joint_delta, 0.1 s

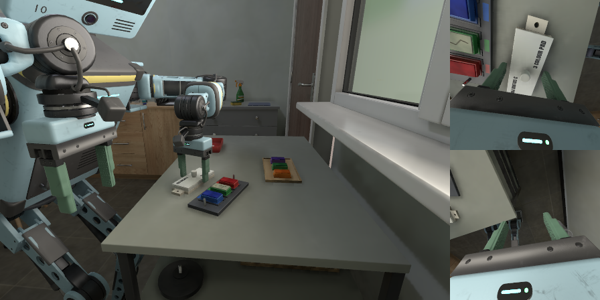R joints 134 63 -87 130 102 -96 65, 395 -263 149, 0 0 -100, 6 -100 0, 73. L joints 121 30 -97 119 85 -84 -13, 414 85 25, 0 -1 -100, -98 21 0, 73. Torso joints 309. Base. Camera 697 -515 320, -28 91 -31, 96 29 -2

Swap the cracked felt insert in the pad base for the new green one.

R474414498467476517448493 L528512531498544473487493 B500500500
